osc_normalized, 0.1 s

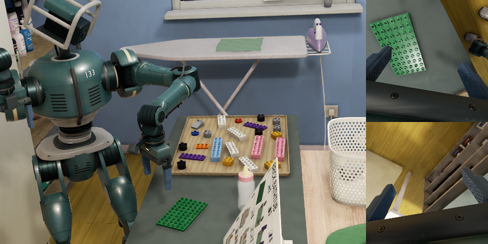R 433 -250 325, 1 0 -100, -35 94 -1, 110. L 556 133 121, -1 0 -100, -98 -20 1, 110. Base. Camera 1975 -311 945, -86 33 -40, 38 92 -7

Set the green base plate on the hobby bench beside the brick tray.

[0.000, 0.000, 0.000, 0.000, 0.000, 0.000, -1.00, 0.055, 0.075, -0.040, 0.000, 0.002, 0.170, -1.00, 0.000, 0.000, 0.000]
